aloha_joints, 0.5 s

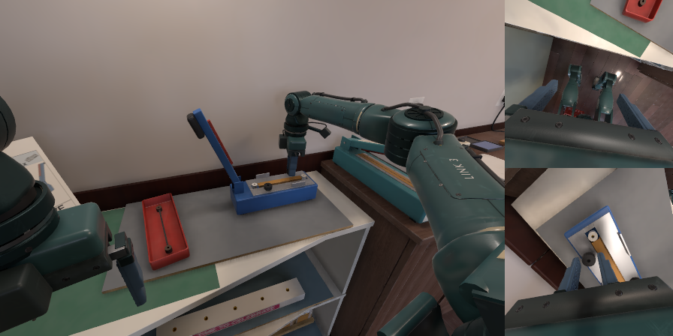R joints 102 48 -107 53 101 -87 124, 571 -446 96, 1 0 -100, -87 50 -1, 32. L joints 108 28 -79 122 114 -97 98, 296 60 203, 0 0 -100, 0 -100 0, 110. Torso joints 258. Base. Camera 108 -44 451, 75 -42 -51, -49 -87 0
[1.887, 0.487, -1.379, 2.138, 1.992, -1.696, 1.705, 1.00, 1.774, 0.840, -1.874, 0.931, 1.770, -1.520, 2.161, 0.29, 0.258, 0.000, 0.000, 0.000]

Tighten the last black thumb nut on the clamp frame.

[1.886, 0.487, -1.379, 2.138, 1.992, -1.696, 1.705, 1.00, 1.818, 0.831, -1.853, 0.913, 1.763, -1.584, 2.117, 0.29, 0.258, 0.000, 0.000, 0.000]
